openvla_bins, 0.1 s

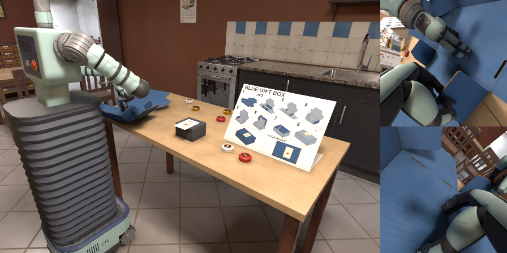R -422 -96 1508, -2 90 43, -62 -35 70, 71, tips 17 -3 104, 18 80 105, 3 81 105. L -467 -201 1608, 14 79 59, -78 -28 56, 0, tips 15 -29 91, 16 -41 91, 5 -37 58. Base. Camera 545, 1 -91 -41

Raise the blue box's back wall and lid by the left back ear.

128 128 128 128 128 128 179 127 128 128 128 128 128 128 128 128 122 132 122 138 136 124 0 128 128 128 128 129 127 128 128 127 128 128 128
